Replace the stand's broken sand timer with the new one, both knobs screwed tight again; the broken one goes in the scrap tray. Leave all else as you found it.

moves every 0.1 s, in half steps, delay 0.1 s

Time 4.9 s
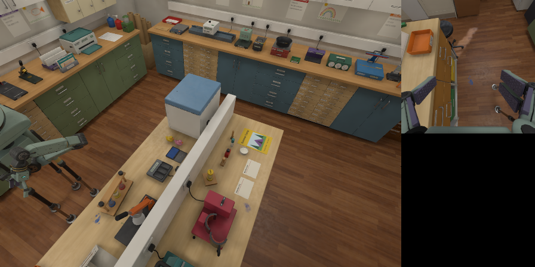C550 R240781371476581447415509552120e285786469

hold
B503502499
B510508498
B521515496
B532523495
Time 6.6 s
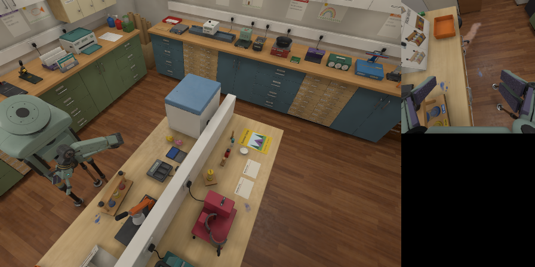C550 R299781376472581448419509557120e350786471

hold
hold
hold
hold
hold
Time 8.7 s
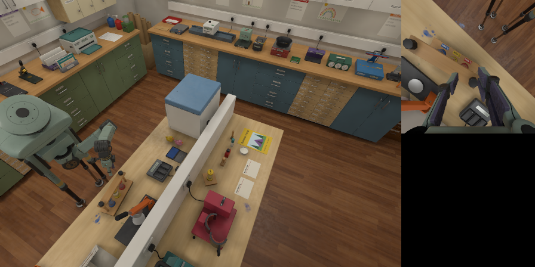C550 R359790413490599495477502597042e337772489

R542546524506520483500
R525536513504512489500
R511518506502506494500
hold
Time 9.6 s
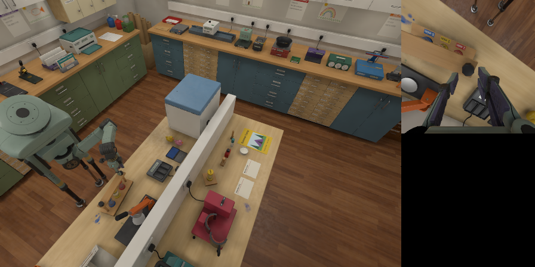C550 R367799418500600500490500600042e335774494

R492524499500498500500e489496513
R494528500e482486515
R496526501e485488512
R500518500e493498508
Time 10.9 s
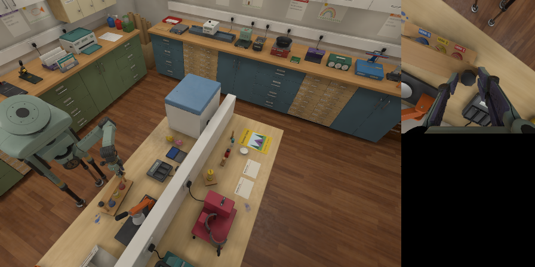C550 R365807418500600500489500599039e332774497

hold
hold
hold
R500500500498500499493
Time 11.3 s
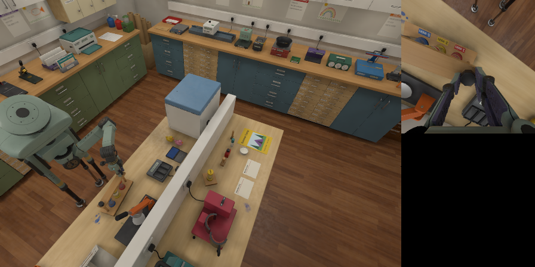C550 R365807418500600500489500599029e332774497

hold
hold
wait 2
R500498500500454500500
R500498500500408500500
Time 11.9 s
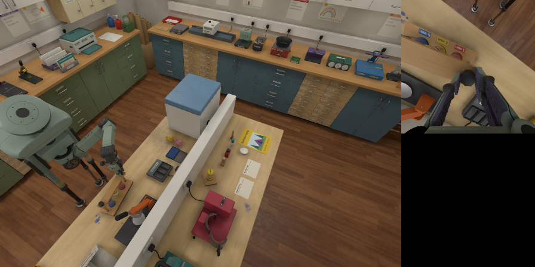C550 R365807418500600500489500599029e332774497

R500498500498388499500e476464502
R500498500500388500500e487482502
R500498500500386500500e496496501
R500498500500386500500e500500500
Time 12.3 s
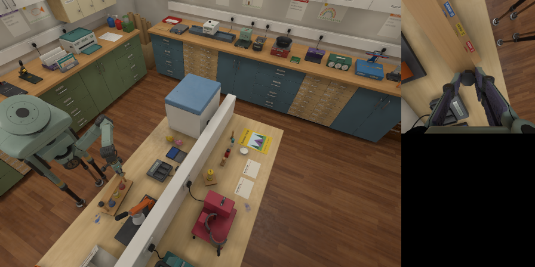C550 R365807418500600500426500567029e328767497

R500498500500384500504e499500502
R500498500500386500500e500500500
R500498500500386500500e500500500
R500498500500386500500e499500502
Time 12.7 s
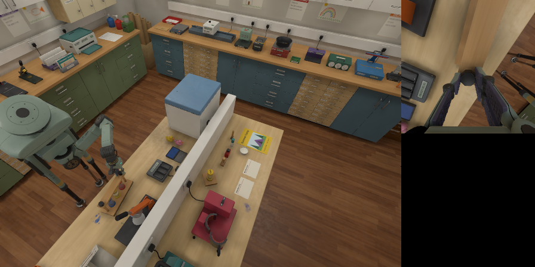C550 R366807418500600500401500490029e328767497

R500498500500384500500e500500500
R500498500500386500500e500500500
R498498499500386500500e499500502
R498498499500388500500e500500500
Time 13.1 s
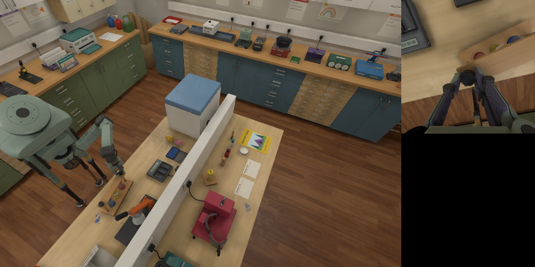C550 R366807418500600500441500419029e328768497

R498498499500386500500e500500500
R498498499500388500500e500500500
R498498499500384500500e500500500
R498498499500384500500e500500500
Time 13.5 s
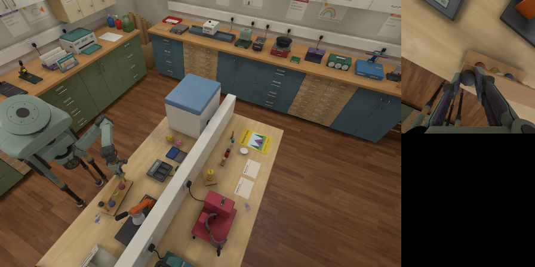C550 R366807418500600500518500402029e328768497

R498498499498386499500e497498501
R498498499498384499500e499500502
R498498499498386499500e500500500
R499498497498394499500e496496501
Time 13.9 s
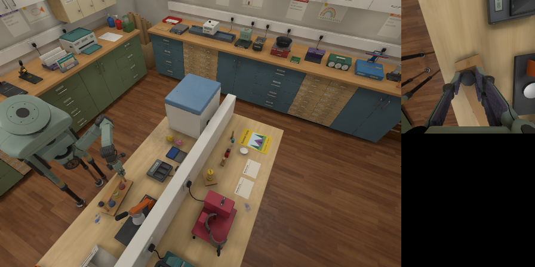C550 R366807418500600500585500448029e328767497

R499498497498432499500
R499498497500472500500
hold
hold
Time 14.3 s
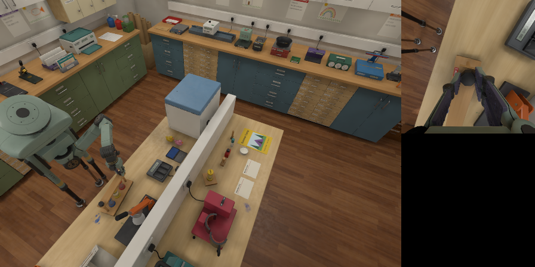C550 R366807418500600500600500496029e327766497

R500500500500500500500
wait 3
R500500500500502500510
R500500500500500500509
R500500500500500500500
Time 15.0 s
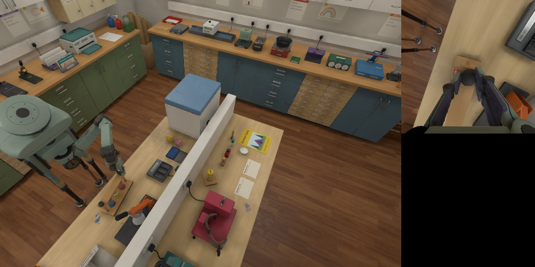C550 R366807418500600500600500496029e327766497

hold
R500500500500504500500
R498500499500536500500
R499498497500578500500
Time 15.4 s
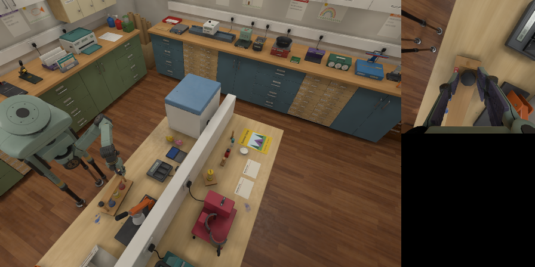C550 R366807418500600500600500496038e327766497

R499500497500602500500
R500500500500608500500
R500500500500608500500e515526499
R500500500500608500500e506510500
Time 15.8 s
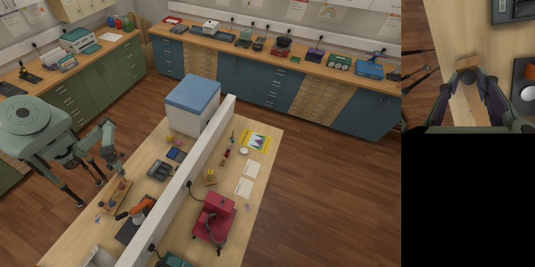C550 R365806417500600500577500436038e332774497

R500500500500608500500e502504501
R500500500500610500500e503504499
R500502500501606498500e503506499
R500500500501606498500e498496499
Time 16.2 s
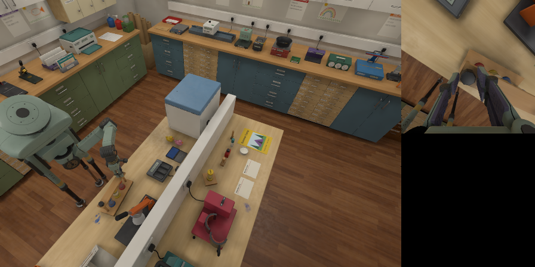C550 R365806418500600500508500400038e333776497

R500500500500608500500e502502501
R500500500500608500500e498496499
R500502500500608500500e501500498
R500500500500606500500e500500500
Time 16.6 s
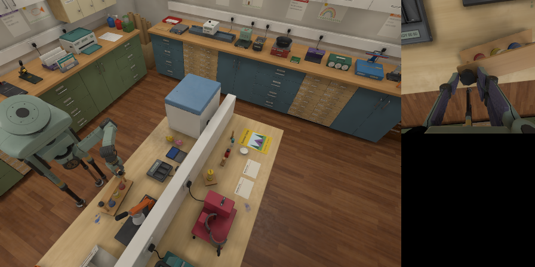C550 R365807417500600499435500424038e333776497

R500498500500610500500e497496501
R500500500500610500500e500500500
R500500500501608498500e498496499
R500500500500606500500e500498500
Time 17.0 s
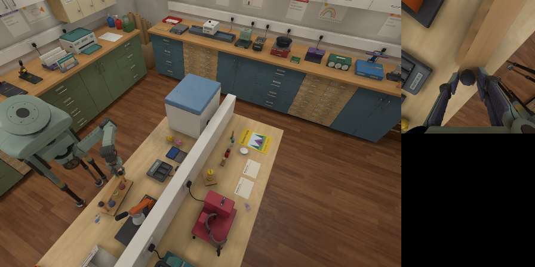C550 R365806418500600500400500492038e333776497

R500500500500608500500e500500500
R500500500500606500500e498498499
R500500500500610500500e503506499
R500500500500608500500e503502499
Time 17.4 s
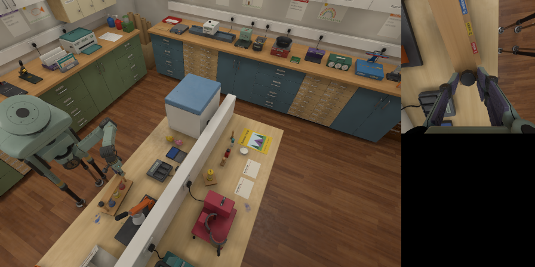C550 R365807418500600500423500564038e333775497

R500500500500608500500e504506499
R500500500501608498500e497496501
R500500500501610498500e498498499
R500500500500608500500e500500500
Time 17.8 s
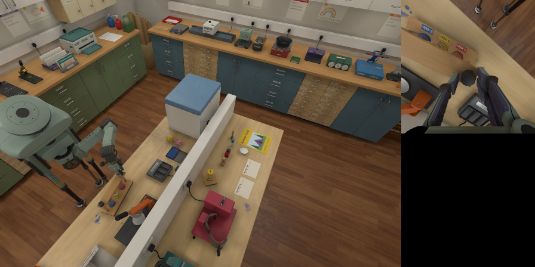C550 R365807417500600499491501600038e333776497

R500500500500608500500e504506499
R500500500500606500500e503504499
R500500500500574500500
R500500500500530500500
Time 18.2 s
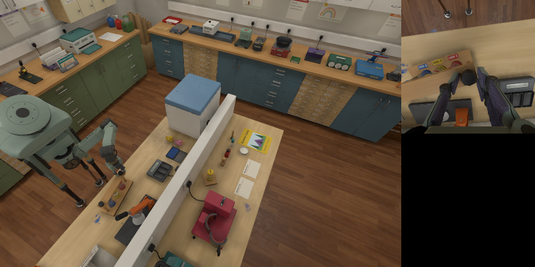C550 R365807418500600499564500577038e334777497

hold
R500500500501500498486
hold
hold
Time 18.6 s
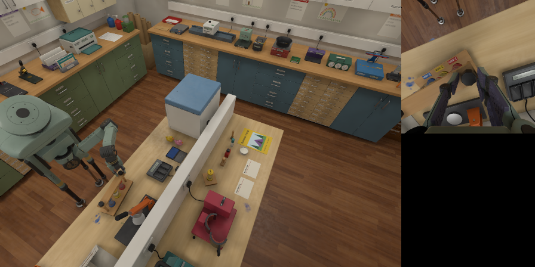C550 R365807418500600499574500567038e334778496

hold
hold
hold
R498500499499496502493
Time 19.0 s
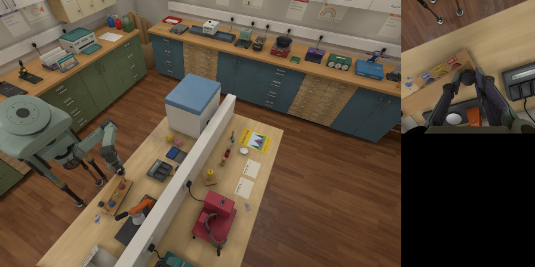C550 R366807418501600500574500568029e334778496

R498500499499464502500
R498500499499422502500e477460504
R498500499499396502500
R498500499499392502500
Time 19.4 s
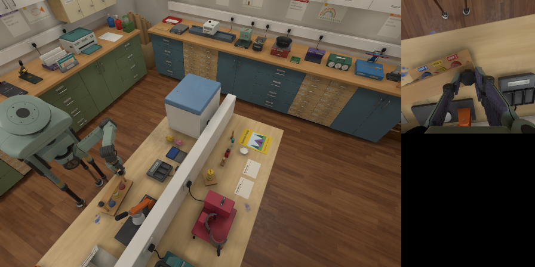C550 R366806418501600500553500585029e332774497

R498500499499392502500e485478501
R498500499499390502500e494492500
R498500499497392501500e496496501
R498500499497390501500e499502502
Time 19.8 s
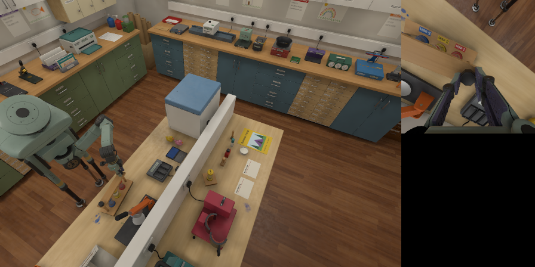C550 R366806418501600500477500597029e328767497

R498500499497392501500e504506501
R498500499498390499500e501504503
R498500499498392499500e501506503
R498500499498392499504e497498501
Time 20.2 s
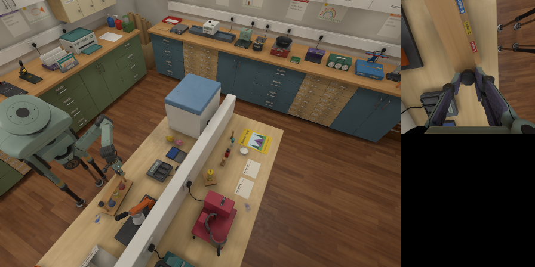C550 R366806418500600500414500551029e328767497

R498500499498392499500e499502502
R498500499498392499500e503510503
R498500499498390499500e499502502
R498500499498392499500e499500502
